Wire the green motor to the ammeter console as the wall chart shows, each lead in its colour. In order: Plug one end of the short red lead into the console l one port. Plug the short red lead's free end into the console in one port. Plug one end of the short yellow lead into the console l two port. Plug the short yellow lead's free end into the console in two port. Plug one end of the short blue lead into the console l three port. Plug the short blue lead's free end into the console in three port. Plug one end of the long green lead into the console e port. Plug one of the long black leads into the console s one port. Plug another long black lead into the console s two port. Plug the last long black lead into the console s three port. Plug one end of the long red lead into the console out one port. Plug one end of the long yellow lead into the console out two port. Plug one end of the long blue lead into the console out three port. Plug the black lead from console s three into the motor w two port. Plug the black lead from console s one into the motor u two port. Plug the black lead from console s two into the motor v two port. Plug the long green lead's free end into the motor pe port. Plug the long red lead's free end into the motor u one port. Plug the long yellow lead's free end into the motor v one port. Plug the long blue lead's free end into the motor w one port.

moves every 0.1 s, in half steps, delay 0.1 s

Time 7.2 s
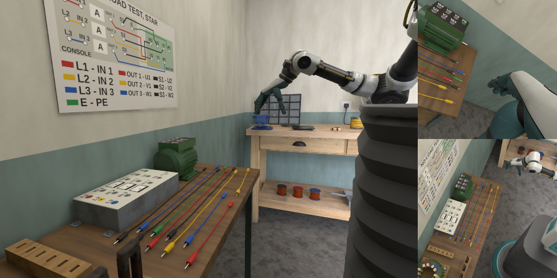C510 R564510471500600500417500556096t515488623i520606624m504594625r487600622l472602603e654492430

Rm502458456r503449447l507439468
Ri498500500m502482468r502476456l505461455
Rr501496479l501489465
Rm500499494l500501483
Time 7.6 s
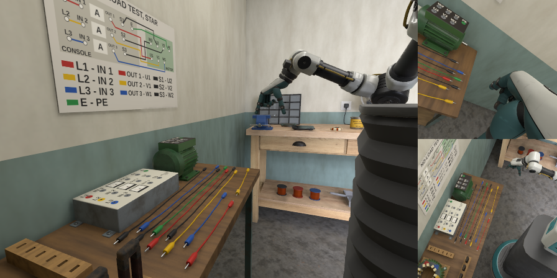C510 R564510471500600500417500556071t515488623i516604624m506544580r490540572l479538570e654492430

Rt500501500i500499500m500500496r500501495
R497494497t500511501i500489501l501500497
R497486497t500514501i500488501
R499484498t500514499i499485495r500500499
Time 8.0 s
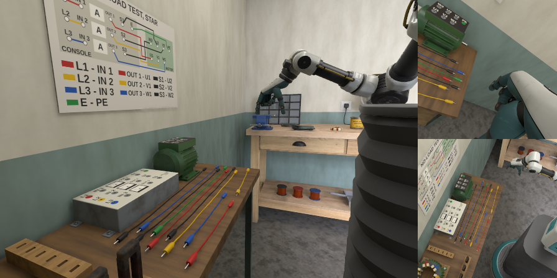C510 R564509471500600500417500556062t515494624i516598625m506544575r490540566l479539560e653492430

Rt500511493i500486488
Rt500513485i500486483
Rt500511485i501490488
Rt501511489i501490494
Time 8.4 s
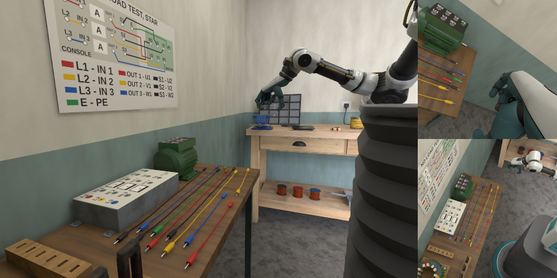C510 R564508471500600500417500556034t516512614i516578611m506544575r490540566l479539560e654490431

Rt502513495i502490499
Rt501513498i501491500
R497494497t501509497i501495497m500500498r500500499l500500498
R495494497t500499500i500495500m500499500r500499500l500500499
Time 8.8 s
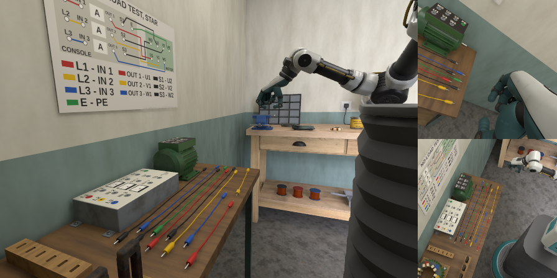C510 R564508471500600500417500556014t517526607i517567608m506544575r490540566l479539560e654490431

Rt500503500r500500501
Rt500500499i501495499m501500500r500500499
Rt501515494i503484492m500500497r500500498l500500498
Rt500501499i500497499m500501500r500501500l500500501
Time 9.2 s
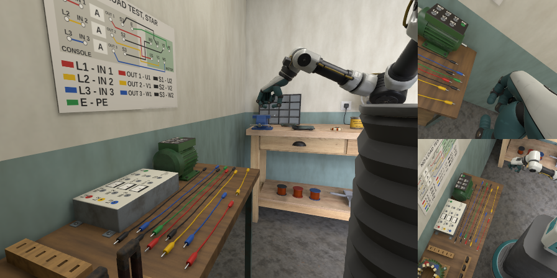C510 R563508471500600500417500556008t517529605i518562607m506543574r490540566l479539559e653491431

Rt501509497i501492497m500500499r500501499l500500499
R497498497t500495504i498509505m500500502r500500501l500500501
R491500494500502502500
R484504490497504505500
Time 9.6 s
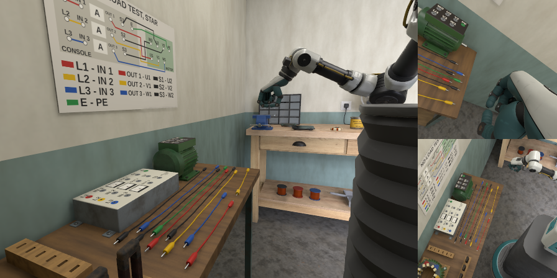C510 R563508471500600500417500556001t518535605i519558606m506543573r490540565l478539559e653491431

R477506486494504507500
R469510482492506508500t500499500
R463512476491506510500
R458512471489508512500
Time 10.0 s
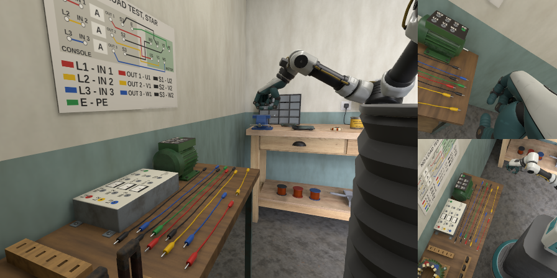C510 R558510468494600495420498560007t517531607i518563608m506543574r490540566l478539559e647498428

R451512465488508514500
R446510460486508513500
R443508455485508513500
R444504453485508513500
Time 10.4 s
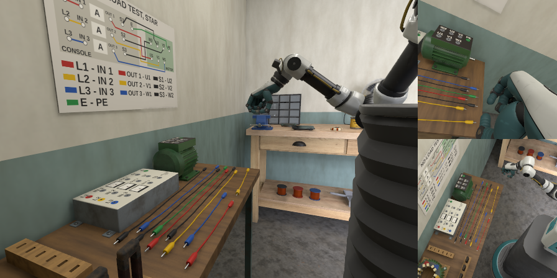C510 R546513459484598485424497565007t517531606i518563608m506543574r490540566l478539559e631512418

R444500453485506511500
R446496452485506511500
R450496453485504509500
R457494458488504507500
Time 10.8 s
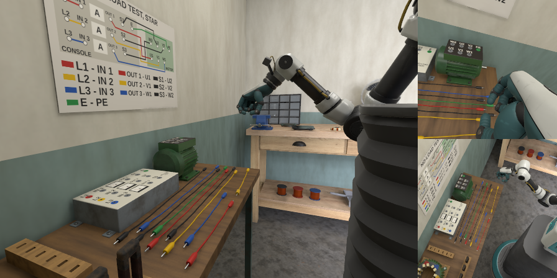C510 R536513451476594477427498568007t517531606i518563608m506543574r490540566l478539559e619517410

R464492464490502506500
R474492471493502504500
R484494480
R492496490498500501500
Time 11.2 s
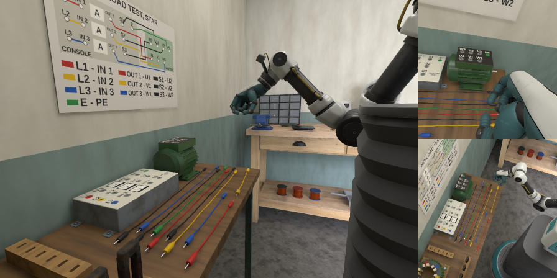C510 R529512444472592471428500569007t517531606i518563608m506543574r490540566l478539559e608519402

R497496495
hold
hold
hold
hold
